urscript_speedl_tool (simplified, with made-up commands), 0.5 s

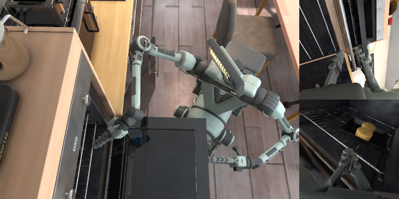R -269 1045 226, -76 48 -44, -49 1 87, 0. L 300 1225 182, -97 -24 4, 24 -97 -1, 35. Camera 2104, -2 92 39, 100 2 0

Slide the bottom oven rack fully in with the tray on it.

right: speedl(in_tool([-0.024, -0.029, -0.081, 0.00, 0.00, 0.00]), a=5)
right: rq_move(255)
left: speedl(in_tool([0.001, 0.002, 0.055, 0.00, 0.00, 0.00]), a=5)
left: rq_move(178)
